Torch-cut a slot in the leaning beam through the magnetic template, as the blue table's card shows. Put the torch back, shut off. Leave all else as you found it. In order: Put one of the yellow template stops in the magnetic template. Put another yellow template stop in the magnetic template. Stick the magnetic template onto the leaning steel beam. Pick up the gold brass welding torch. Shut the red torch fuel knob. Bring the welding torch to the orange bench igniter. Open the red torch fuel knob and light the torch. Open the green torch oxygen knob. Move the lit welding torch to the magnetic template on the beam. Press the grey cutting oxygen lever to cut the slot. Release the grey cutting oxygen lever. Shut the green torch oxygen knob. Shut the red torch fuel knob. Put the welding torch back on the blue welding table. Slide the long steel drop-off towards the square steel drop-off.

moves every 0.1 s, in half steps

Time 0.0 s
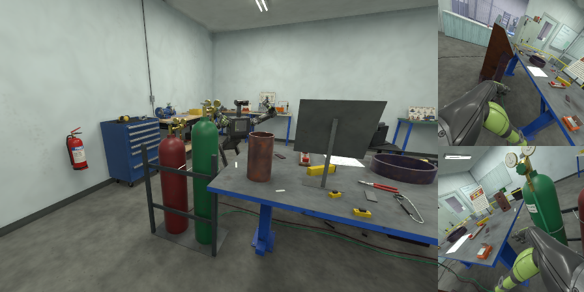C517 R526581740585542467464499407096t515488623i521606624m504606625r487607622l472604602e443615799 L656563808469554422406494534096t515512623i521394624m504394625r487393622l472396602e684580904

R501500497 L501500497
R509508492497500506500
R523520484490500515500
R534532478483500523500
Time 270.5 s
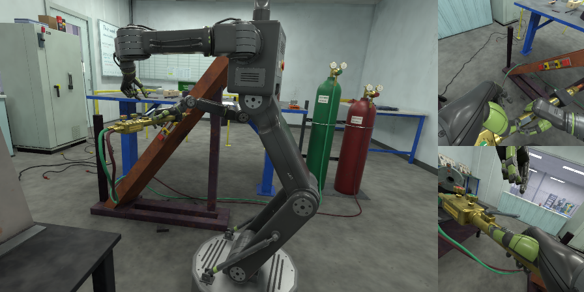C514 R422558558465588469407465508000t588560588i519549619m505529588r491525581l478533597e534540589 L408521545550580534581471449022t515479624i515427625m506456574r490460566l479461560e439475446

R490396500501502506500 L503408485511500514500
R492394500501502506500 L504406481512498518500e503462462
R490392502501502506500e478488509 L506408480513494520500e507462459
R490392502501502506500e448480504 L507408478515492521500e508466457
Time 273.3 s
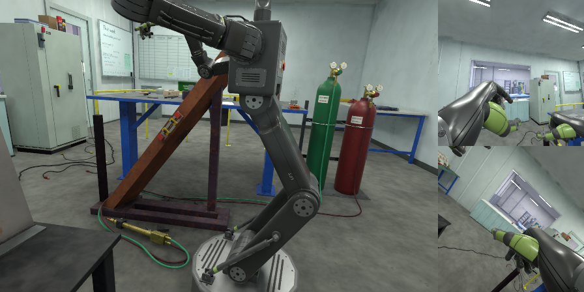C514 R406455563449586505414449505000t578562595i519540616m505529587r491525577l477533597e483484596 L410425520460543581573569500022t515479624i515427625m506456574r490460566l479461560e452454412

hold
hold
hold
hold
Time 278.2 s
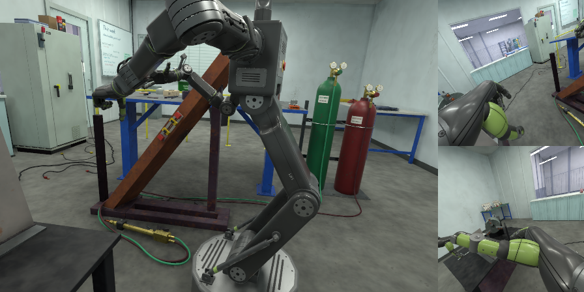C514 R426509542493553415403476494079t615506568i521600626m504600626r488600621l467599605e515533588 L412533458478588542588536469044t515494624i515413625m506456574r490460566l479461560e491470379

R517546486476486493500 L538592469486498493500
R519546483476486493500 L541592472486500495500
R518548481476488495500e523514493 L543590473486500495500
R519548483476488493500e522510497 L545590475486500493500
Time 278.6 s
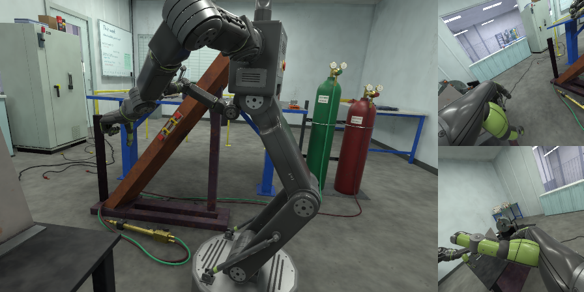C514 R430519538503537407403479488079t615506568i521600626m504600626r488600621l467599605e521537585 L421554451483593533590529466044t515494624i515413625m506456574r490460566l479461560e490472380

R517548486478488493500e517510492 L545590475486500493500
R517546484478488495500e512510489 L545590475486500495500
R519548483476488493500e509506494 L547592473486500495500
R519546483476488493500e505504495 L545588475486500495500
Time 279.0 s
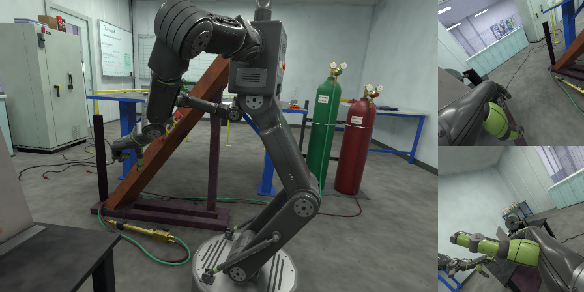C514 R434529534514520403403482483079t615506568i521600626m504600626r488600621l467599605e524539583 L431574445487596524591521464044t515494624i515413625m506456574r490460566l479461560e485476382

R519548483478488493500e501502494 L545590475486500493500e464532523
R517546484478488493500e494502493 L545590475486498493500
R515542484478488495500e491500488 L544588475485498495500
R515540486481488496500 L547590475485500495500e483552523
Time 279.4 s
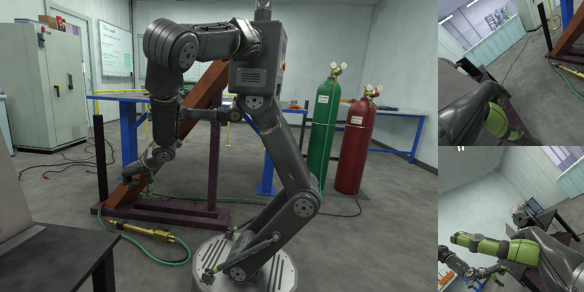C514 R437538531522504403404483478079t615506568i521600626m504600626r488600621l467599605e523539581 L440592440492598515592514463044t515494624i515413625m506456574r490460566l479461560e478485387

R515536486483490496500 L544582475486500495500
R515532486483490496500 L540576478488500494500
R514528489485492495500 L533566482491500496500
R510524491489494496500 L531558484491500496500
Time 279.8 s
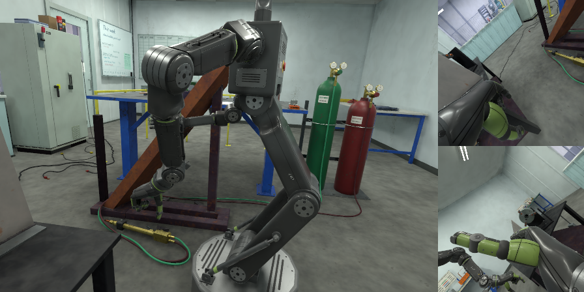C514 R440546528529490405405483473079t615506568i521600626m504600626r488600621l467599605e520540576 L449610435495600507592507461044t515494624i515413625m506456574r490460566l479461560e476496392

R509522494491494496500 L525546486491500496500e506536515
R509520494491494496500 L520536489493500497500
R507514494491496498500 L515524492496500499500
R503506497496498501500
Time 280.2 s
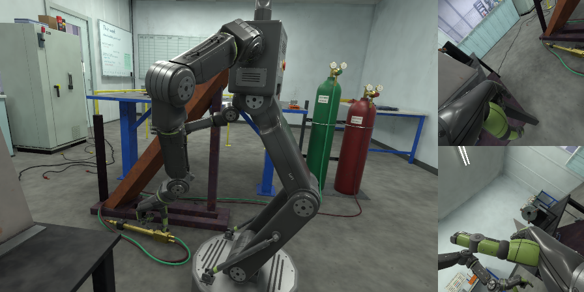C514 R442551526533481407406484470079t615506568i521600626m504600626r488600621l467599605e517539573 L454621431498600501592502461044t515494624i515413625m506456574r490460566l479461560e477502395

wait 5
L500498502
hold
hold
L502498501
hold
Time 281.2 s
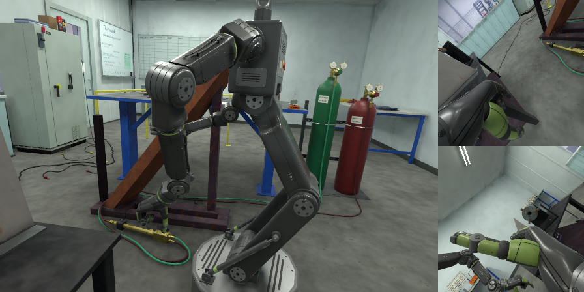C514 R442551526533481408406483470079t615506568i521600626m504600626r488600621l467599605e516538572 L454621432498600501592502461044t515494624i515413625m506456574r490460566l479461560e477503395

hold
Le514502491
Le529506483
Le535508482
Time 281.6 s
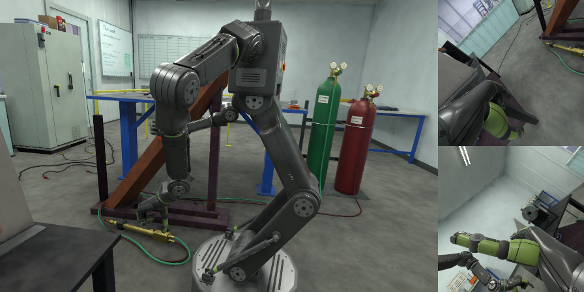C514 R442551526533481408406483470079t615506568i521600626m504600626r488600621l467599605e516539572 L454621432498600501592502461044t515494624i515413625m506456574r490460566l479461560e480503393

Le537508483
Le536508486
Le536510487
L500496502e536510487
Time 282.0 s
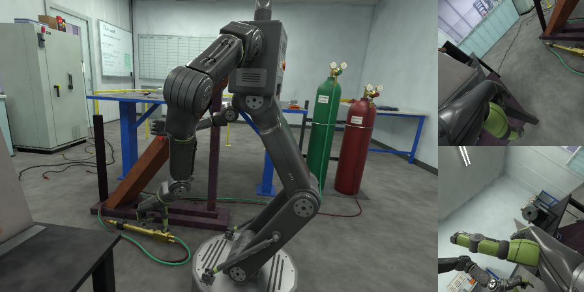C514 R442551526533481408406483470079t615506568i521600626m504600626r488600621l467599605e516538572 L454621431498600501592502461044t515494624i515413625m506456574r490460566l479461560e487505390

Le537510489
Le537512491
Le537512493
Le538514495
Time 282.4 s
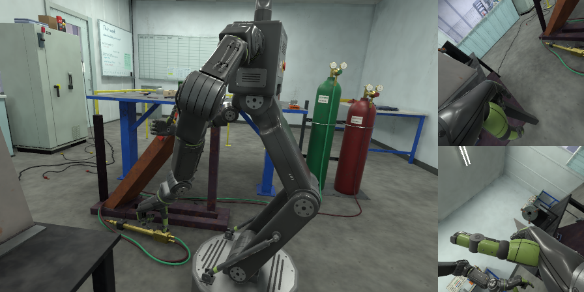C514 R442551526533481408406483470079t615506568i521600626m504600626r488600621l467599605e516539572 L454621432498600501592502461044t515494624i515413625m506456574r490460566l479461560e495508388

Le540514497
Le541516499
L500498500e539516499
Le539516501
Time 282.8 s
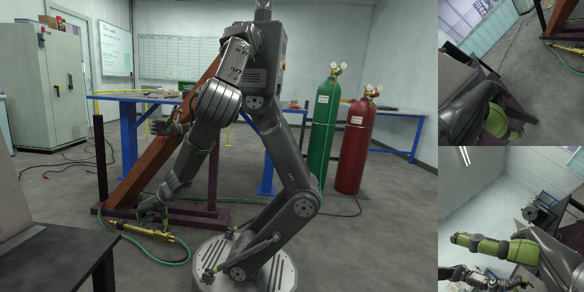C514 R442551526533481408406483470079t615506568i521600626m504600626r488600621l467599605e516539572 L454621432498600501592502461044t515494624i515413625m506456574r490460566l479461560e504511388

Le538516503
L502496501e536514506
R502498501 Le532514507
Le530514507
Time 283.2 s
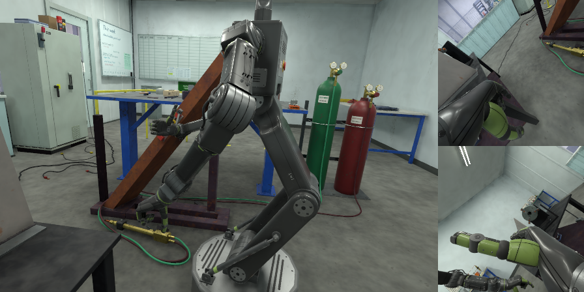C514 R442551526533481408406483470079t615506568i521600626m504600626r488600621l467599605e516538572 L454621432498600501592502461044t515494624i515413625m506456574r490460566l479461560e511514389

Le528514506
Le524514507
Le522512507
Le523512509
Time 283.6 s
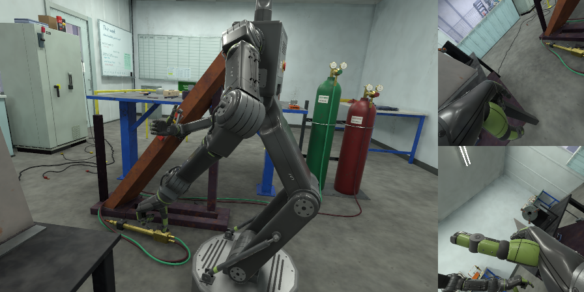C514 R442551526533481408406483470079t615506568i521600626m504600626r488600621l467599605e516539572 L454621432498600501592502461044t515494624i515413625m506456574r490460566l479461560e517517390

R502498501 L502498500
Le509506504
hold
hold
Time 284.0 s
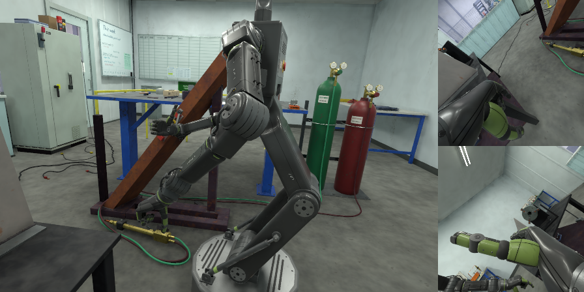C514 R442551526533481408406483470079t615506568i521600626m504600626r488600621l467599605e517539572 L454621432498600501592502461044t515494624i515413625m506456574r490460566l479461560e519518391

hold
Le505502503
Le514508507
Le519512510
Le521512511
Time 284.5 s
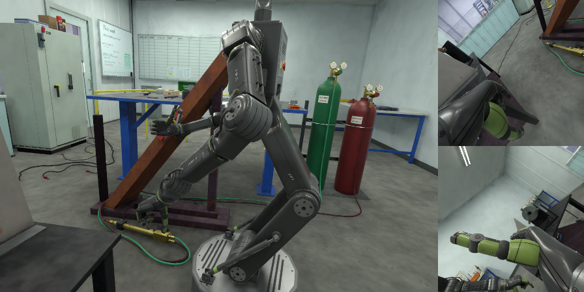C514 R442551526533481408406483470079t615506568i521600626m504600626r488600621l467599605e517539572 L454621432498600501592502461044t515494624i515413625m506456574r490460566l479461560e522519393

Le522512513
Le522514513
Le522514515
Le523516517
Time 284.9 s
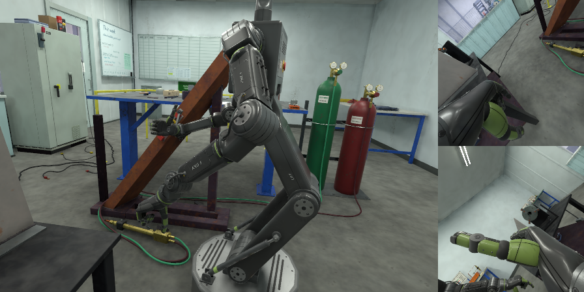C514 R442551526533481408406483470079t615506568i521600626m504600626r488600621l467599605e517539572 L454621432498600501592502461044t515494624i515413625m506456574r490460566l479461560e526522396

Le523516519
Le526518523
Le529522528
Le531524534
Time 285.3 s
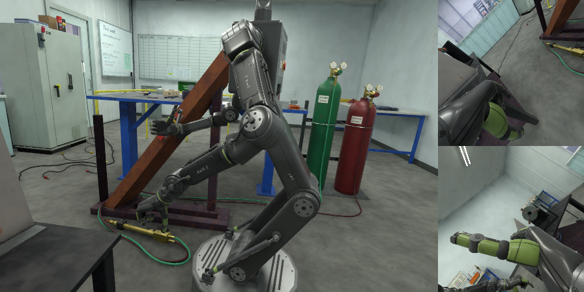C514 R442551526533481408406483470079t615506568i521600626m504600626r488600621l467599605e517539572 L454621432498600501592502462044t515494624i515413625m506456574r490460566l479461560e532526401

Le532528542
L500496500e532530550
Le533534560
Le528534565
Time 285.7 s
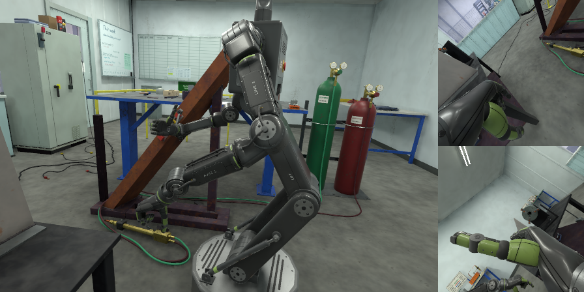C514 R442551526533481408406483470079t615506568i521600626m504600626r488600621l467599605e517539572 L454621432498600501592502462044t515494624i515413625m506456574r490460566l479461560e539532411

Le517524547
hold
hold
hold
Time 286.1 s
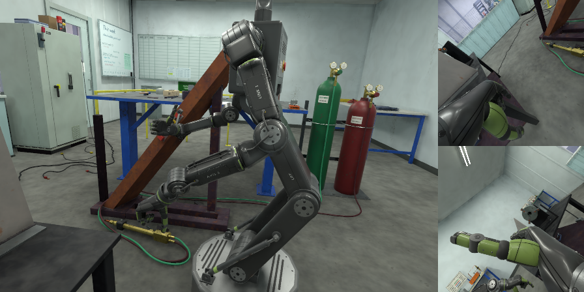C514 R442551526533481408406483470079t615506568i521600626m504600626r488600621l467599605e517539572 L454621432498600501592502461044t515494624i515413625m506456574r490460566l479461560e541535417

B500500497
B501499488
B502498477
B503497467
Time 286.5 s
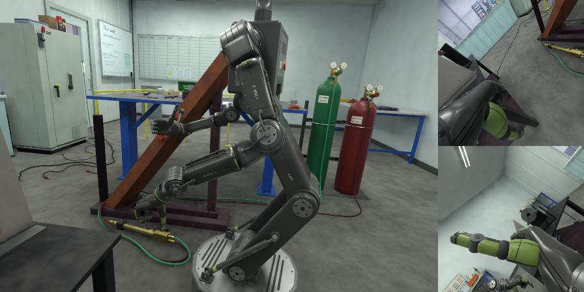C514 R443551528531481407405483472079t615506568i521600626m504600626r488600621l467599605e519539574 L452621434498600501591502459044t515494624i515413625m506456574r490460566l479461560e538535418

B504497458
B505496449
B506495440
B506494434
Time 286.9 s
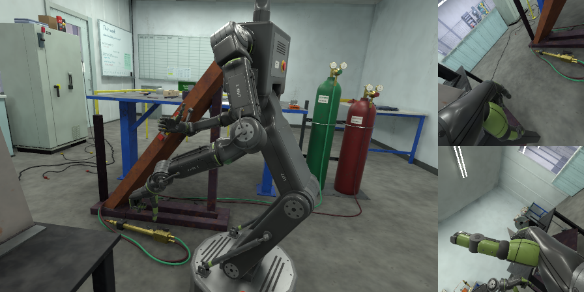C514 R447551547516481403402483488079t615506568i521600626m504600626r488600621l467599605e528539579 L441621452499600501584502445044t515494624i515413625m506456574r490460566l479461560e524535422

B506494429
B507494424
B507493421
B507493421
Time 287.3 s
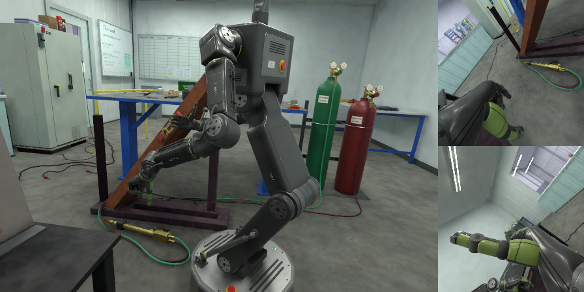C514 R457551571493481402402483510079t615506568i521600626m504600626r488600621l467599605e544539584 L430621480499600501569502428044t515494624i515413625m506456574r490460566l479461560e505535432

B507493420
B507494422
L502498500 B507494425
B506494431
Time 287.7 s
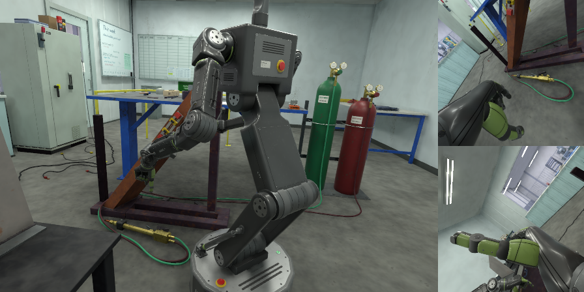C514 R472551591473481406406483530079t615506568i521600626m504600626r488600621l467599605e561539586 L427621508499600501553502415044t515494624i515413625m506456574r490460566l479461560e487535447

B506495437
B505495444
B504496453
B503497462
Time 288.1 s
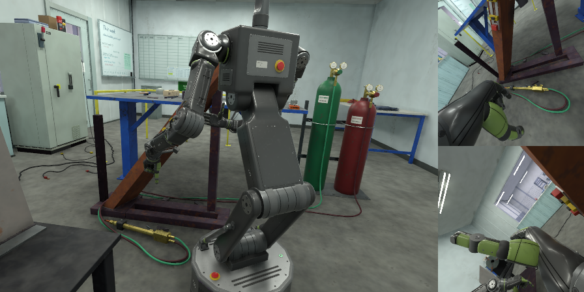C514 R489551607455481413414483548079t615506568i521600626m504600626r488600621l467599605e574539584 L428621534499600501535501406044t515494624i515413625m506456574r490460566l479461560e477535461

B503498471
B502498481
B501500491
B501504492
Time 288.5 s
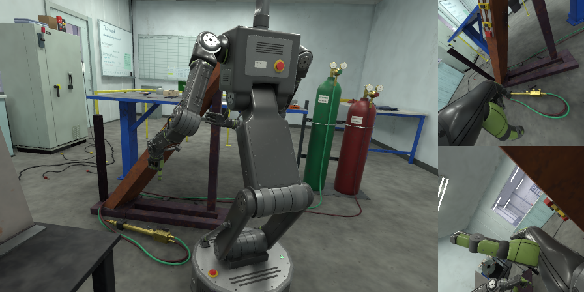C514 R495551611449481416417483553079t615506568i521600626m504600626r488600621l467599605e578539583 L430621542499600501529502404044t515494624i515413625m506456574r490460566l479461560e474535466

B503510484
B506518470
B510526456
B512532445
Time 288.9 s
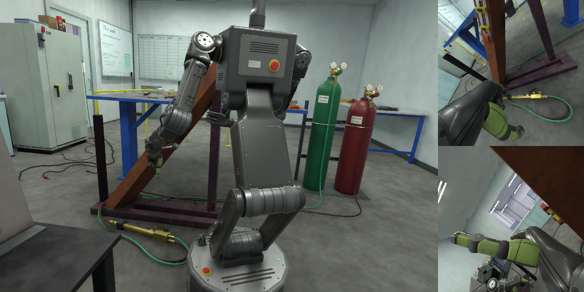C514 R497551614443481420422483560079t615506568i521600626m504600626r488600621l467599605e576539580 L425620551499600502521502402044t515494624i515413625m506456574r490460566l479461560e462535472

B514536437
B516540431
B517542427
B517543424
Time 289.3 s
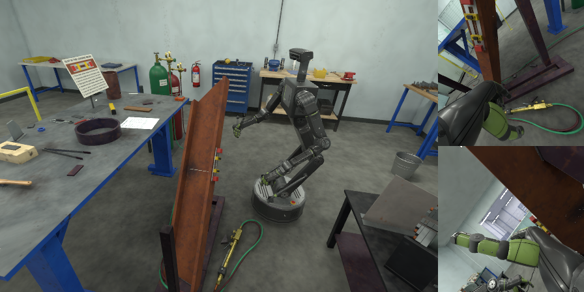C530 R555703658561481423420483442079t615506568i521600626m504600626r488600621l467599605e611691726 L596773572498600500600502493044t515494624i515413625m506456574r490460566l479461560e682687586

B517542425
B516540430
B514537436
B512532445
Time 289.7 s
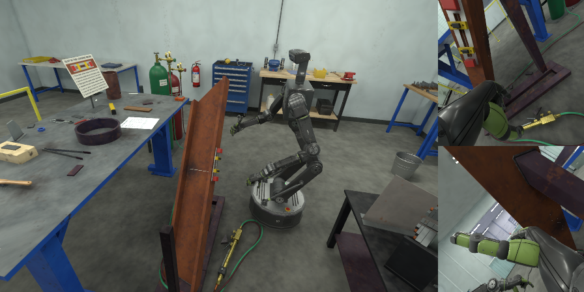C530 R547703663543481411410483460079t615506568i521600626m504600626r488600621l467599605e616691718 L569773571498600501596502471044t515494624i515413625m506456574r490460566l479461560e657687566

B510526455
B507519467
B504511480
hold
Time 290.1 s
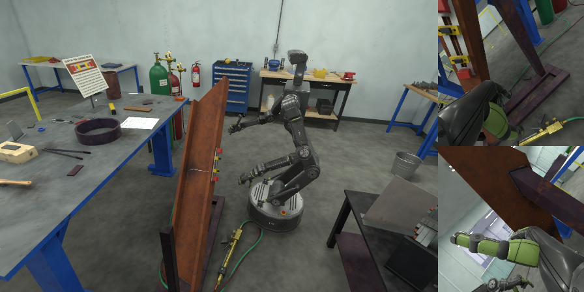C530 R543703666533481407406483470079t615506568i521600626m504600626r488600621l467599605e618691713 L555773572499600501592502461044t515494624i515413625m506456574r490460566l479461560e643687558

hold
hold
hold
hold
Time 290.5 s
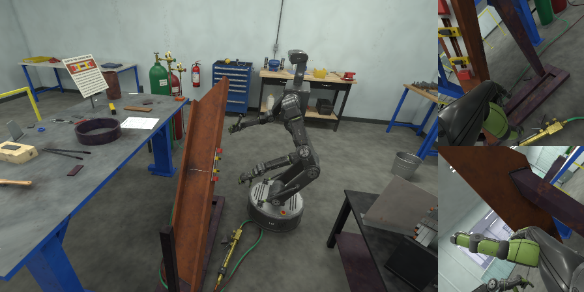C530 R544703667533481407406483470079t615506568i521600626m504600626r488600621l467599605e618691713 L556772573498600501592502461044t515494624i515413625m506456574r490460566l479461560e643687558

hold
hold
hold
hold
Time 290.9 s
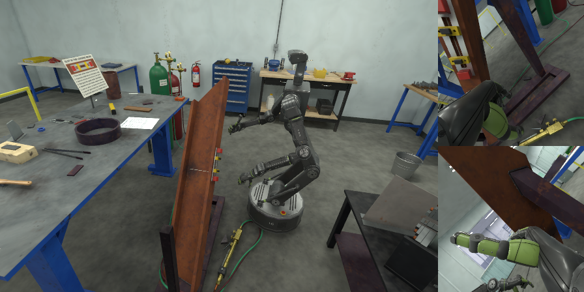C530 R544703667533481407406483470079t615506568i521600626m504600626r488600621l467599605e618691713 L555773572498600501592502461044t515494624i515413625m506456574r490460566l479461560e642687558

R503500501 L503500501
R503506501e500508500 L500506500e500508500
R501512502e500516500 L500512500e500514500
R501518502e500522500 L503518501e502522499
